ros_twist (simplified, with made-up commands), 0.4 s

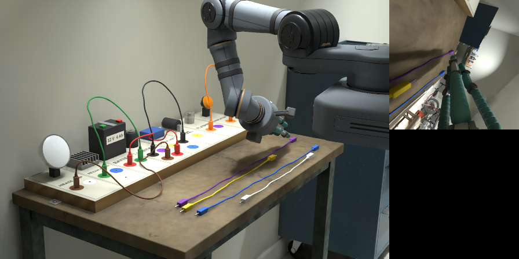R 379 -317 57, -11 -88 -47, 83 -34 44, 23. Base. Camera -179 1340 585, 44 -85 -29, -89 -46 1

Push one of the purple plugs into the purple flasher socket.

twist: {linear: {x: -0.009, y: -0.037, z: -0.040}, angular: {x: -0.01, y: -0.01, z: -0.01}}
gripper: {position: 0.023}
cmd_vel: {linear: {x: 0.000, y: 0.000}, angular: {z: 0.000}}
